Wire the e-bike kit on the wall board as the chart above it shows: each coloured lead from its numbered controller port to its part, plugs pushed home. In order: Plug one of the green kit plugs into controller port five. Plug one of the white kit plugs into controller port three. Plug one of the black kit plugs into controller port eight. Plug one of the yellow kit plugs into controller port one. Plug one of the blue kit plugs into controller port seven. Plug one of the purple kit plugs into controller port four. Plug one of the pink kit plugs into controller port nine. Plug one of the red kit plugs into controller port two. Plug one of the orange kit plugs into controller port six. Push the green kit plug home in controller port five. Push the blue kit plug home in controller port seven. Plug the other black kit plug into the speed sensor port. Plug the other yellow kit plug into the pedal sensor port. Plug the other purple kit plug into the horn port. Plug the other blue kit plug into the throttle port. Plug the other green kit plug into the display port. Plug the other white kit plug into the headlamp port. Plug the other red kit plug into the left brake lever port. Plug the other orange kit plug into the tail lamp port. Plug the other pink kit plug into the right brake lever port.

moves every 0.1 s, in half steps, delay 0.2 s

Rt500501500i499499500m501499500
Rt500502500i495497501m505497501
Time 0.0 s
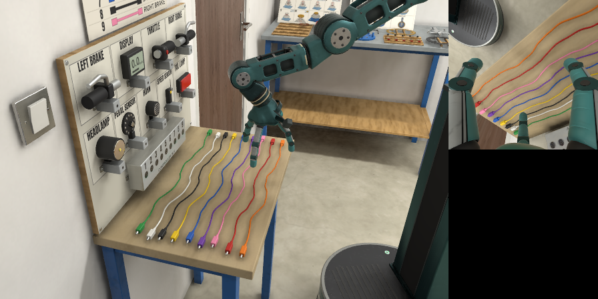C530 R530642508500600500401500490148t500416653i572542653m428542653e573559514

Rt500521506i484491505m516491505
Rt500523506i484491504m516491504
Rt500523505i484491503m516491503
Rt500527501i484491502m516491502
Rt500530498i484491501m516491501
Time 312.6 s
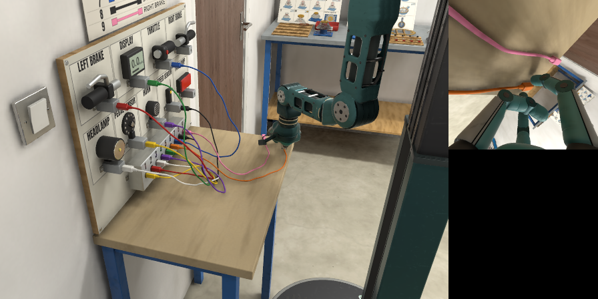C530 R552665558503576564505435576030t500530607i518510652m482510653e582596478

Ri487492492m514492492
Ri487492492m513492492
hold
hold
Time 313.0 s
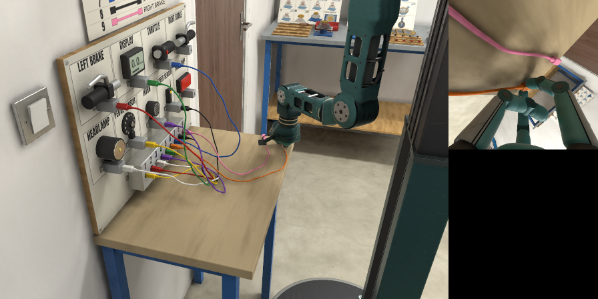C530 R553665558503576564505435576022t500529607i512507649m488507649e582596478

hold
hold
Rt500499497
hold
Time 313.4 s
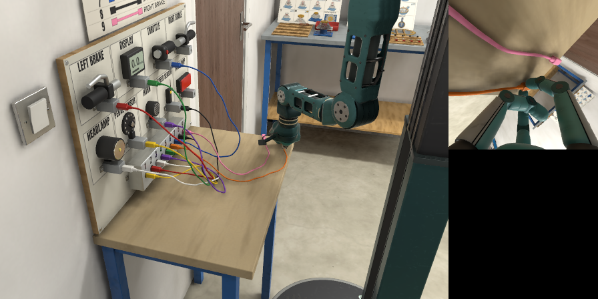C530 R553665558503576564505435576021t500529604i512507649m488507649e582596478

hold
R499478496
R498450494500498500500
R491422497500492500500
R484406501500482500500
R475404506501472497500
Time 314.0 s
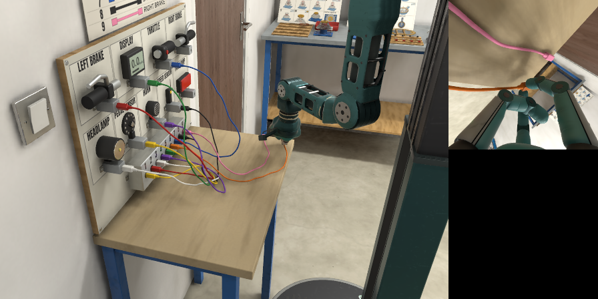C530 R552656558502576564503436576021t500528604i512507649m488507649e583596476

R468410511503466497500
R464418512506464500500
R464424512509466501500
R464434512513466502500
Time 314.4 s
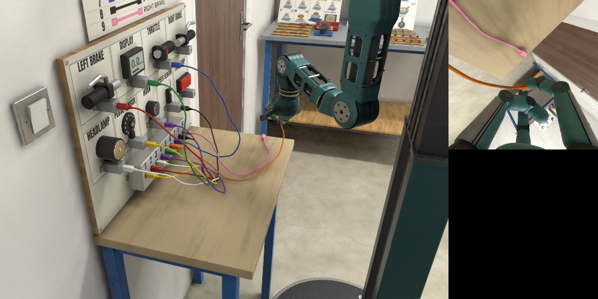C530 R545637559488575565486434574021t500528604i512507649m488507649e581596478

R460442511516466503500
R453452511514466504500
R448462513511464503500
R442472515510464499500
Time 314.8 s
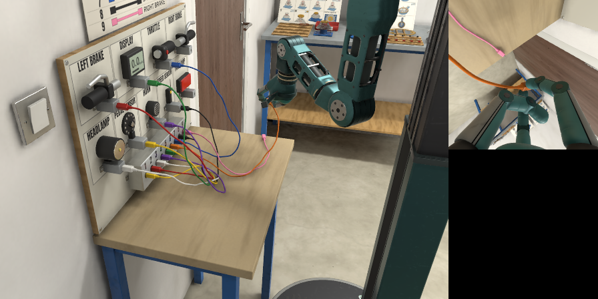C530 R536625561471569567470427562021t500528604i512507649m488507649e580596481

R438480516508464497500
R434488516505464496500
R432494516503462495500
R430502517500462494500
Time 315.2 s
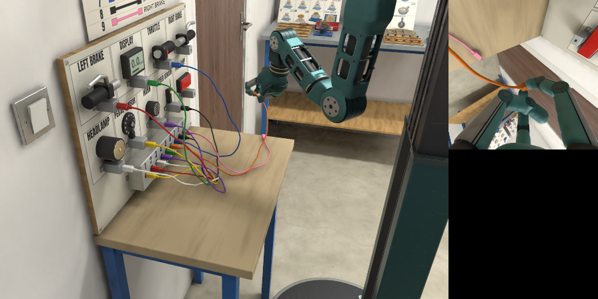C530 R522620565453566559453425546021t500528604i512507649m488507649e575596488

R428506518497464492500
R425508516495464491500
R426508518495464491500
R424510519494464489500
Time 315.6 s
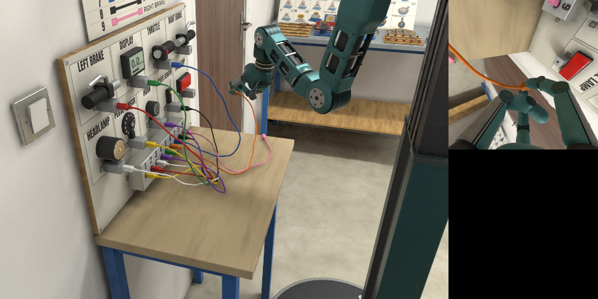C530 R508621568444569546440428535021t500528604i512507649m488507649e567593498

R424510519494466489500
R430512519496470493500
R441512518499478496500
R454510515500486500500
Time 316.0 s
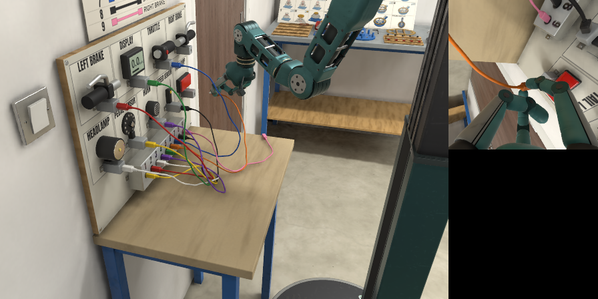C530 R493624572440574530429433522021t500528604i512507649m488507649e556587510

R467504509
R482500504500498500500
hold
hold
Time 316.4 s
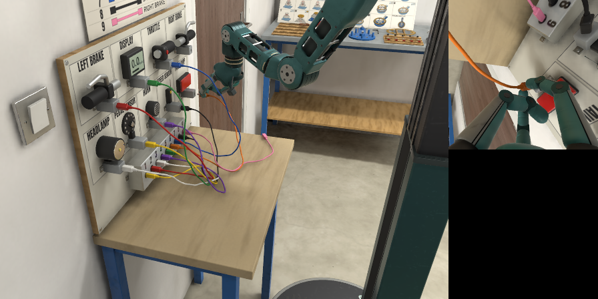C530 R485625574438574525427434517021t500528604i512507649m488507649e551583513

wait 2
R496500501
R492500503503500501500
R491500503
R491500503
